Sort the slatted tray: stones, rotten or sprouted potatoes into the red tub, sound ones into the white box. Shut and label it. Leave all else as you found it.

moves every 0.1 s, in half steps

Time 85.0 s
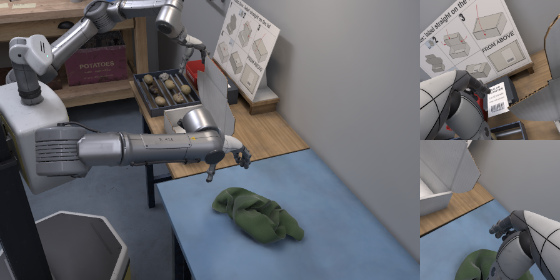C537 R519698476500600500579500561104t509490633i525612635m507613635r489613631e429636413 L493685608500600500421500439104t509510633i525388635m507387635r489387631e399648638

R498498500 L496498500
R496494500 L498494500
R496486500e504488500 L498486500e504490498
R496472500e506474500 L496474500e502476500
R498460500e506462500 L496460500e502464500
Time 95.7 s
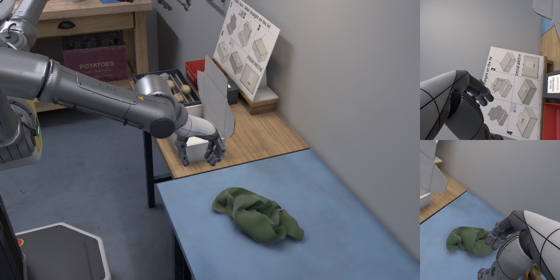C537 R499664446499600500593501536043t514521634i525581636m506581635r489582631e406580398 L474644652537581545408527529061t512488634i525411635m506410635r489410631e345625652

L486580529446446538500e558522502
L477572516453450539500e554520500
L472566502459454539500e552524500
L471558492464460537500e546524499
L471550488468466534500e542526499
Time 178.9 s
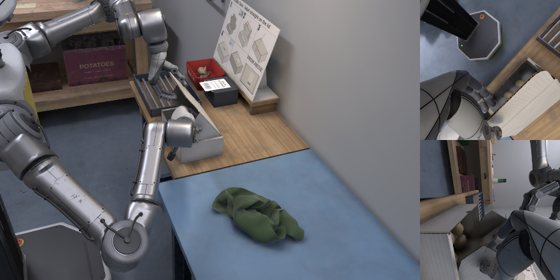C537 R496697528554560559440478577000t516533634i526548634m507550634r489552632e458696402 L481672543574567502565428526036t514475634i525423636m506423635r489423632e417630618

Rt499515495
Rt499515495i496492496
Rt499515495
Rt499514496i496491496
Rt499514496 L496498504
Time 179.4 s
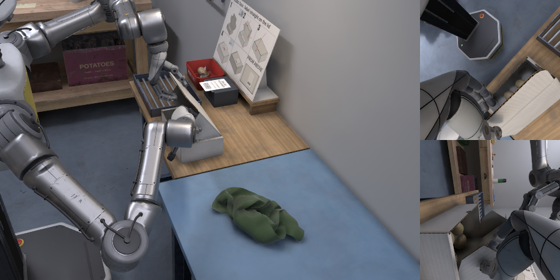C537 R496697528554560559440478577000t516534634i524549634m507550634r489552632e458696402 L481672543574567501565428526036t514475634i525423636m506423635r489423632e417630618

Rt499514496 L494498506
Rt499514496
Rt499515496
Rt499515496
Rt499514496 Li500501500r500501500
Rt500507498i499496498m500499499 Lt501496500i500505500m500504500r500504500
Rt500500499i500501500m500501500 Lt501495500i500506500m500505500r500505500
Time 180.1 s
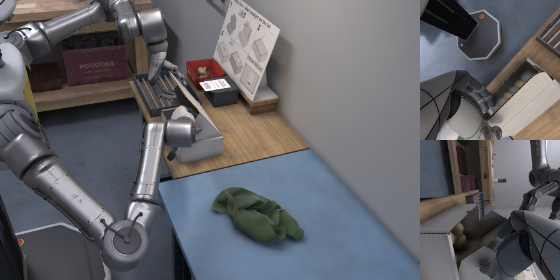C537 R496697528554560559440478577000t516533634i523549634m507550634r489552632e458696402 L481672544574567501565428526034t514475634i525425636m506424635r489424631e416630619

Rt500499500r500501500 Lt501495500i500506500m500505500r500505500
Lt501496500i500506500m500505500r500506500
Rt500501500i500502500m500502500r500502500 Lt501496500i500506500m500505500r500505500
Rt500500499i500504501m500502500r500503500 Lt501496500i500506500m500505500r500506500
Rt500497500i501510501m500506501r500506500 Lt501496500i500506500m500505500r500506500
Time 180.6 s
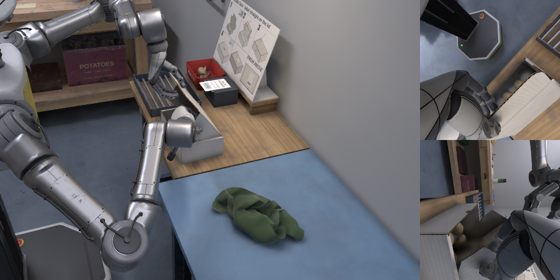C537 R496698528554560559440478577004t515529634i523548634m507552634r489554631e458696402 L481672544574567501565428526018t516467634i525435636m506433635r489433632e416630619

Rt499494500i502518500m500513501r500512500 Lt501496500i500506500m500505500r500506500
Rt498491500i501524500m500519501r500516500 Lt500501500i500507500m500505500r500506500
Rt498490500i501520501m500514500r500517500 Li500507500m500505500r500506500
Rt498490500i500515501m500516500r500510500 Lm500505500r500506500
Rt498490500i500511501m500514501r500512500 Li499503499m500505500
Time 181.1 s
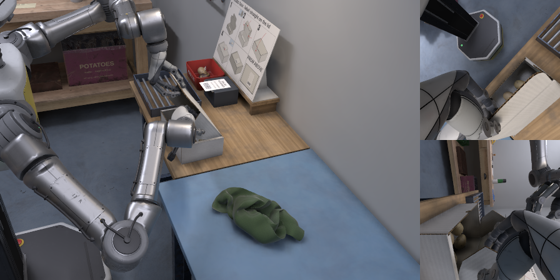C537 R496698528553560559440478577040t513518634i524576635m507573635r489574631e458696402 L481672544574567501565428526009t516468634i526444636m506440636r489443632e416630619

Rt498490500i500511500m500514501r500513500 Lt500497500i499504499m500500499r500503500
Rt498490500i500511500m500512500r500514500 Lt501486496i498508497m500502498r500505500
Rt498489500i500511500m500511500r500513500 Lt503473491i497514494m500505497
Rt498490500i500510500m500511500r500511500 Lt505463482i495520489m500509495
Rt499494500 Lt504464483i494521489m500508496
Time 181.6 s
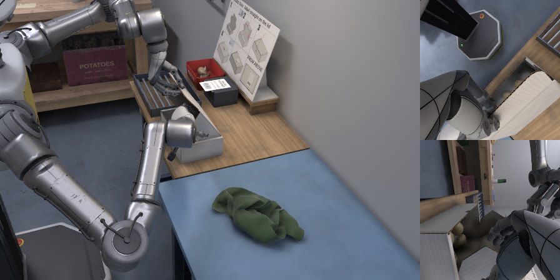C537 R496698528553560559440478577075t511501634i524593635m507593635r489594632e458696402 L481672544574567501565428526000t517462633i526448635m506447632r489448632e416630619

Rt500499500 Lt504464483i493523488m499506497r500507496
R496496500t500502500 Lt504465483i493524487
R496496498 Lt504465483
R485482481t500503500 Lt504465482
R467460456 Lt504465482
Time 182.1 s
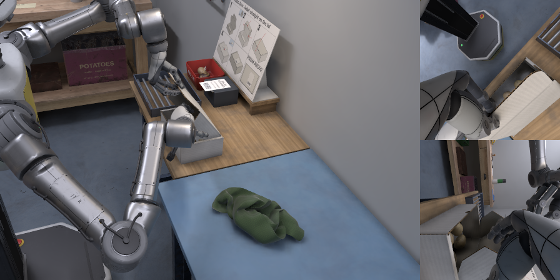C537 R495696526553560559440478577079t511501634i524596635m507597635r489597631e457695400 L481672544574567501565428526000t517461633i525448635m505448632r489449631e416630618

R468452440499506508500t501503500 Lt504465482
R482456437495516520500t500503500 Lt504465482
R506464441490528537500 Lt503465482
R531472448488538553500 Lt503465482
R552480462486546565500 Lt503465483
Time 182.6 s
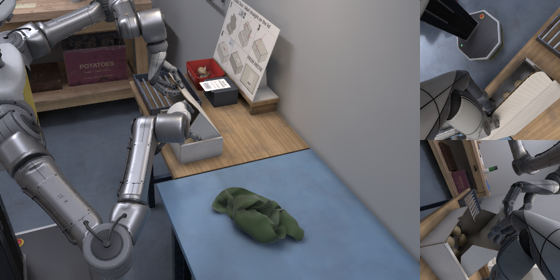C537 R494687510546576545463470588075t511505634i524596635m507597635r489597631e454682388 L481672544574567502565428526000t517461633i525448635m505448632r489449631e416630619

R567486483485554573500 Lt503465483
R581492509481560579500 Lt503465483
R594498530480564588500 Lt503465483
R601504543478568590500 Lt503465483
R602510549478568590500 Lt503465483
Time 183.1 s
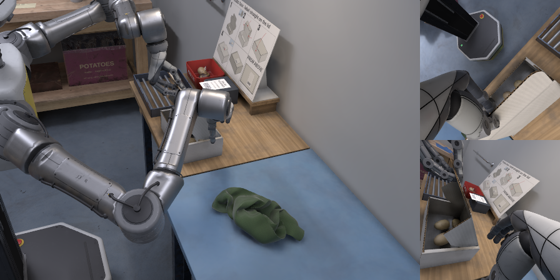C537 R515687511491598518536487592075t511505634i524596635m507597635r489597631e470672408 L481672544574567502565428526000t517461633i525448635m505448632r489449631e416630619

R586516558480568588500 Lt503465483
R561524568480568588500 Lt503465483i493524487
R532536580480566584500 Lt502465483
R504546590482564581500 Lt502465483
R484550595483566579500 Lt502465483
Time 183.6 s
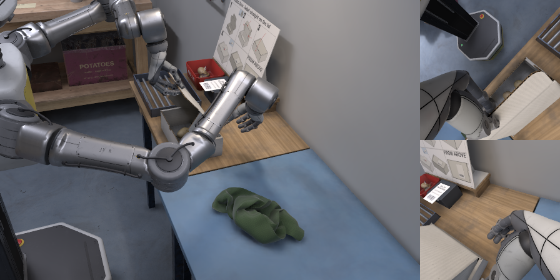C537 R527694530430566527568550554075t511505634i524596635m507597635r489597631e481667442 L481672544574567502565428526000t517461633i525448635m505448632r489449631e416630618

R474552594481564579500 Lt502465483
R468546584486548559500 Lt502465483
R459536573494522526500 Lt502465483
R459524551498506506500 Lt502465483
R468518526498502502500 Lt502465483
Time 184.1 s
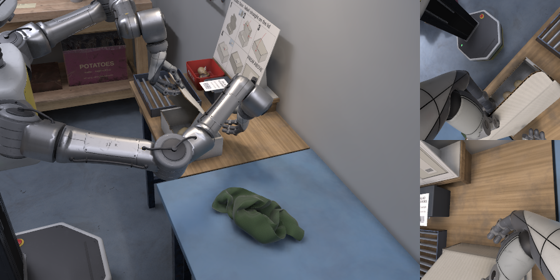C537 R518704552420537548553581526075t511505634i524596635m507597635r489597631e480674457 L481672544574567502565428526000t517461633i525448635m505448632r489449631e416630618

R477516510498500502500 Lt502465483
R482518499498500504500 Lt501465483
R488512497498500504500 Lt501465483
R494504496 Lt501465483
Lt501465483
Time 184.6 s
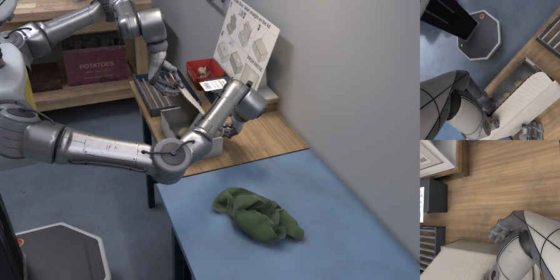C537 R514707553419535547550583524075t511505634i524596635m507597635r489597631e480677457 L481672544574567501565428526000t517461633i525448635m505448632r489449631e416630619

Lt501465483i493524486
Lt501465483
L496504502505500488500t501465483
R494500500 L490512505512498469500t501465483
R492500501502498498500 L486518505517496459500t501465483m501505498
R492500501502498496500 L486522503517496457500t501465483r500505498
